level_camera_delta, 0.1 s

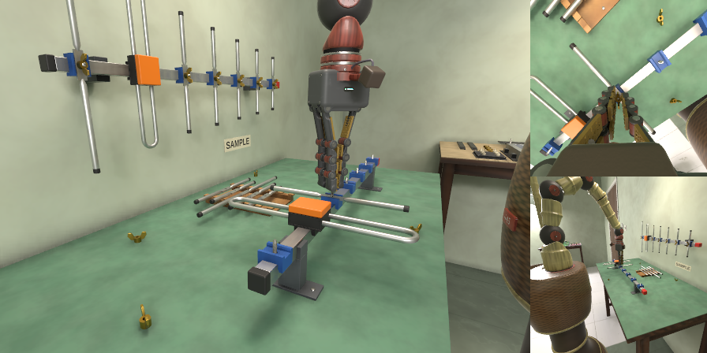R 120 133 493, -1 100 0, 93 1 37, 10. Base. Camera 246, 0 26 97, 100 0 0

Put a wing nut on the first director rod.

R500502499500520500493 B500500500
